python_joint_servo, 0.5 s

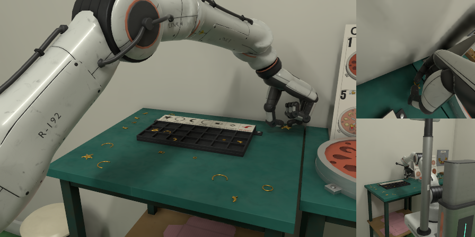R joints 5 46 58 -44 57 42, 866 -138 864, 5 4 -100, 68 -74 0, 1, tips 24 50 154, 26 81 156, 9 62 95, -14 59 85, -31 57 77. Torso joints 374. Base. Camera 16 -345 1198, 78 53 -34, 56 -83 -2
arm.servo_j([0.095, 0.795, 1.017, -0.770, 0.989, 0.738])
arm.gripper.move(0.001)
arm.move_thumb(0.024, 0.050, 0.154)
arm.move_index(0.026, 0.081, 0.156)
arm.move_middle(0.009, 0.062, 0.095)
arm.move_ring(-0.014, 0.059, 0.085)
arm.move_little(-0.031, 0.057, 0.077)
torso.move(0.374)
base.move(0.000, 0.000, 0.000)

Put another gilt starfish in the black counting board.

arm.servo_j([-0.051, 0.620, 1.297, -0.786, 0.877, 0.842])
arm.gripper.move(0.000)
arm.move_thumb(0.025, 0.051, 0.153)
arm.move_index(0.026, 0.080, 0.155)
arm.move_middle(0.009, 0.062, 0.096)
arm.move_ring(-0.015, 0.059, 0.085)
arm.move_little(-0.030, 0.057, 0.077)
